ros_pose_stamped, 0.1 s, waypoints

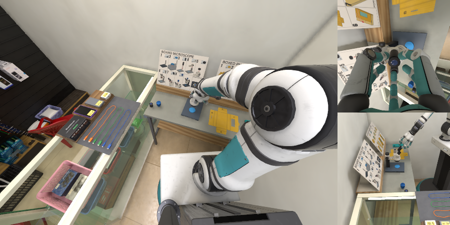R 537 -67 271, 52 -24 -82, -8 94 -33, 45, tips 0 -30 147, 29 -9 146, 18 25 146, -18 25 146, -29 -10 147. Base. Camera 13 183 847, 57 -3 -82, -5 -100 0
pose: {position: {x: 0.5375, y: -0.0671, z: 0.2707}, orientation: {x: -0.085, y: 0.949, z: -0.152, w: 0.263}}
gripper: {position: 0.0454}
thumb: {thumb_x: 0.0000, thumb_y: -0.0304, thumb_z: 0.1469}
index: {index_x: 0.0289, index_y: -0.0093, index_z: 0.1462}
middle: {middle_x: 0.0182, middle_y: 0.0247, middle_z: 0.1462}
ring: {ring_x: -0.0180, ring_y: 0.0251, ring_z: 0.1463}
little: {little_x: -0.0294, little_y: -0.0098, little_z: 0.1469}
base: {forward: 0.0000, left: 0.0000, turn_left: 0.000}

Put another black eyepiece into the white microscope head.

pose: {position: {x: 0.5375, y: -0.0671, z: 0.2789}, orientation: {x: -0.085, y: 0.949, z: -0.152, w: 0.263}}
gripper: {position: 0.0441}
thumb: {thumb_x: 0.0000, thumb_y: -0.0284, thumb_z: 0.1459}
index: {index_x: 0.0297, index_y: -0.0094, index_z: 0.1469}
middle: {middle_x: 0.0176, middle_y: 0.0244, middle_z: 0.1459}
ring: {ring_x: -0.0180, ring_y: 0.0241, ring_z: 0.1463}
little: {little_x: -0.0274, little_y: -0.0088, little_z: 0.1459}
